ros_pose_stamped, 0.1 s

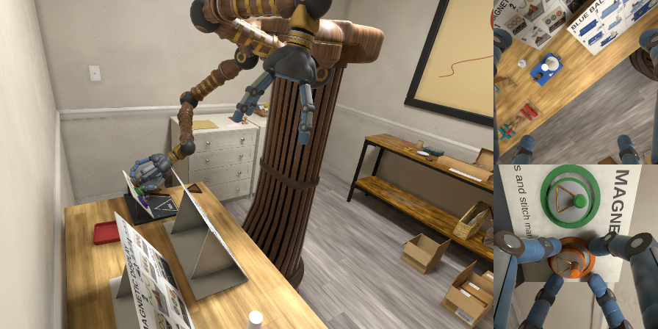R 679 -183 98, 86 -3 -50, 33 -72 61, 56, tips 0 -39 180, 37 0 178, 0 37 179, -38 -1 179. L 490 505 582, 21 -1 -98, 0 -100 1, 195, tips 0 110 179, 110 0 179, 0 -110 179, -110 0 179. Base. Camera 930 1009 772, -54 -73 -43, -83 55 10
right_pose: {position: {x: 0.6792, y: -0.1827, z: 0.0977}, orientation: {x: 0.807, y: 0.317, z: 0.457, w: 0.199}}
right_gripper: {position: 0.0564}
right_thumb: {thumb_x: 0.0000, thumb_y: -0.0388, thumb_z: 0.1796}
right_index: {index_x: 0.0370, index_y: -0.0002, index_z: 0.1784}
right_middle: {middle_x: 0.0004, middle_y: 0.0372, middle_z: 0.1786}
right_ring: {ring_x: -0.0378, ring_y: -0.0007, ring_z: 0.1792}
left_pose: {position: {x: 0.4895, y: 0.5050, z: 0.5821}, orientation: {x: 0.994, y: -0.002, z: 0.107, w: 0.005}}
left_gripper: {position: 0.1954}
left_thumb: {thumb_x: 0.0000, thumb_y: 0.1098, thumb_z: 0.1788}
left_index: {index_x: 0.1099, index_y: 0.0000, index_z: 0.1788}
left_middle: {middle_x: 0.0000, middle_y: -0.1099, middle_z: 0.1788}
left_ring: {ring_x: -0.1098, ring_y: 0.0000, ring_z: 0.1788}
base: {forward: 0.0000, left: 0.0000, turn_left: 0.000}

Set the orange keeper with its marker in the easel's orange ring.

right_pose: {position: {x: 0.6809, y: -0.1822, z: 0.0999}, orientation: {x: 0.806, y: 0.317, z: 0.458, w: 0.200}}
right_gripper: {position: 0.0546}
right_thumb: {thumb_x: 0.0000, thumb_y: -0.0366, thumb_z: 0.1791}
right_index: {index_x: 0.0371, index_y: -0.0003, index_z: 0.1783}
right_middle: {middle_x: 0.0004, middle_y: 0.0365, middle_z: 0.1785}
right_ring: {ring_x: -0.0370, ring_y: -0.0004, ring_z: 0.1790}
left_pose: {position: {x: 0.4897, y: 0.5052, z: 0.5819}, orientation: {x: 0.994, y: -0.002, z: 0.107, w: 0.005}}
base: {forward: 0.0000, left: -0.0002, turn_left: 0.000}
